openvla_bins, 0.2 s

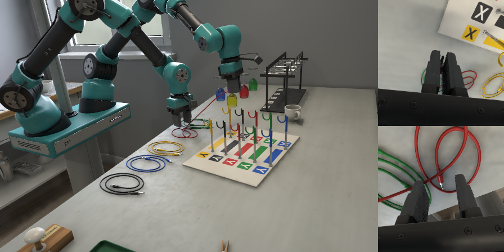R -26 -18 1166, 9 92 37, -76 30 -58, 40. L 173 -139 1115, 20 93 30, -47 36 -81, 8. Camera 463, -9 -92 -38

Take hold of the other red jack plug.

130 131 132 128 128 128 108 132 124 128 128 125 126 0
